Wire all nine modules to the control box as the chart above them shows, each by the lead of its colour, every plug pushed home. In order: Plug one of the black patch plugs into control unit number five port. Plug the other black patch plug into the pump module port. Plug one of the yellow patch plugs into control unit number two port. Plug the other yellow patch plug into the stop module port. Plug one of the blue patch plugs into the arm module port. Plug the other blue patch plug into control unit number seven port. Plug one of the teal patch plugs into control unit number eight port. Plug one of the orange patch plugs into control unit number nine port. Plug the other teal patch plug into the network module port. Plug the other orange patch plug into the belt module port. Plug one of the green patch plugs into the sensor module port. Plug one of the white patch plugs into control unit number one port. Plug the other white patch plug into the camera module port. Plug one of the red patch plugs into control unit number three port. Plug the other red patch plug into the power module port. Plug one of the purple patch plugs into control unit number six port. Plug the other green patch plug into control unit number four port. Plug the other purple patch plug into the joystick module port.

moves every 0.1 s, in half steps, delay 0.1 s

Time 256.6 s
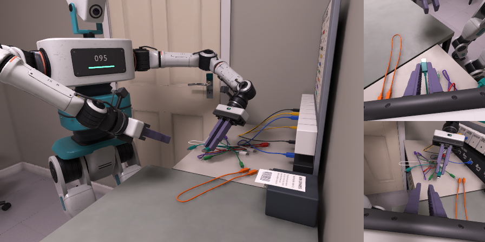C516 R483567435563550559568500427019e383488378 L520581446442569456440501580015e529507538

L531484483492464508500
L534484482492464508500
L536482482491466505500
L536484482491466505500
L535486484491464507500
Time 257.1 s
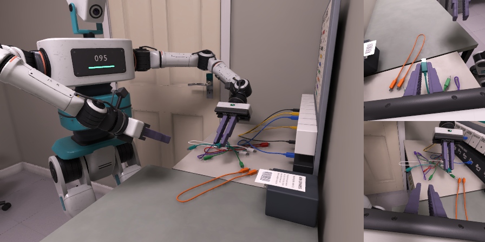C516 R483567435563550559568500427019e383488378 L529576442457561434417502556015e527508548

L537488485491464507500
L536490487491466505500
L533494488495466502500
L533498488497464501500
L532500490499464502500
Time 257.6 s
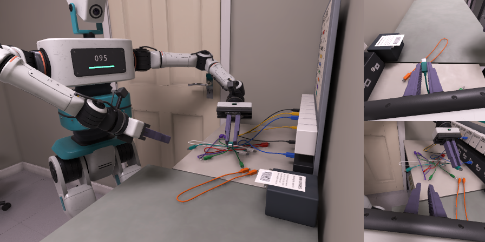C516 R483567435563550559568500427019e383488378 L539574438479555419403500525015e525508556

L532500492500464500500
L529502493500464500500
L530504491500462500500
L530506491500464500500
L531504493500464500500e508430445
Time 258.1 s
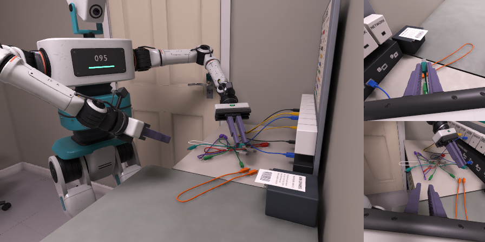C516 R483567435563550559568500427019e383488378 L547575435508554417401500490015e526501555

L534504497500464500500e506450450
L535508499501464498500e504476458
L529510497503464499500e505492463
L529510497503464499500e505500463
L528508496500464500500e505504463
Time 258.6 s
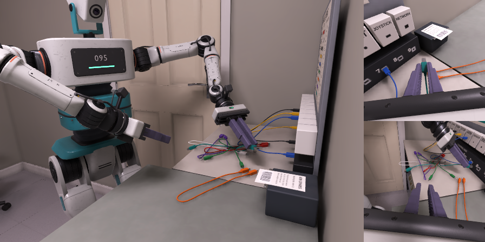C516 R483567435563550559568500427019e383488378 L556576434536555424410500457015e527491543

L526508496500466500500e505512463
L526510496503470503500e504512465
L526512496505476504500e502510468
L525512493504480506500e502510470
L524512490506480507500e502514470
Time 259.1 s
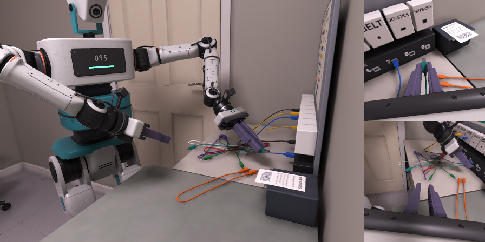C516 R483567435564550559568500427019e383487378 L563579432554557439425500433015e528494533

L524514490506480507500e501514468
L523516492506480507500e499516465
L523514492505480509500e499516471
L523514492505480509500e498518469
L521514491506480507500e498526469
